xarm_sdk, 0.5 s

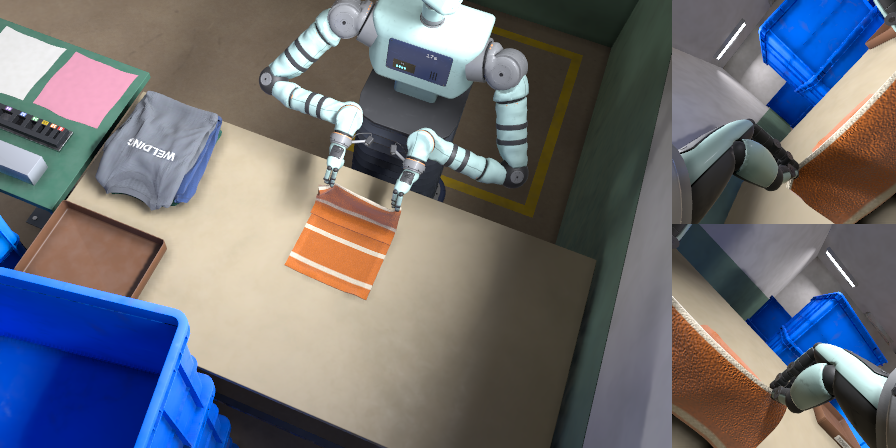R 426 -123 953, 44 0 -90, 90 0 44, 0, tips 12 34 103, 18 40 105, 4 34 103. L 426 78 953, 44 0 -90, -90 0 -44, 0, tips 12 -31 104, 17 -34 102, 3 -40 106. Base. Camera 1431 209 2671, -45 -14 -88, -37 93 5
right.set_servo_cartesian([426.2, -122.9, 953.4, 153.8, -0.2, 89.8])
right.set_gripper_position(0)
right.move_thumb(11.5, 33.6, 103.1)
right.move_index(18.0, 40.1, 104.8)
right.move_middle(3.7, 33.7, 102.7)
left.set_servo_cartesian([426.0, 78.2, 953.1, -153.6, 0.0, -89.9])
left.set_gripper_position(0)
left.move_thumb(11.8, -30.6, 103.7)
left.move_index(17.0, -34.1, 102.4)
left.move_middle(2.8, -39.5, 106.3)
base.move(0.0, 0.0, 0.0)

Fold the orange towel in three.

right.set_servo_cartesian([384.8, -123.0, 897.6, 150.2, 0.1, 89.8])
right.set_gripper_position(2)
right.move_thumb(16.0, 57.9, 89.8)
right.move_index(14.8, 19.8, 93.4)
right.move_middle(4.9, 28.9, 99.7)
left.set_servo_cartesian([385.2, 78.6, 897.6, -150.3, 0.1, -89.9])
left.move_thumb(16.6, -57.3, 90.8)
left.move_index(14.9, -20.0, 93.9)
left.move_middle(4.5, -28.7, 99.6)
base.move(-0.1, 0.0, 0.0)
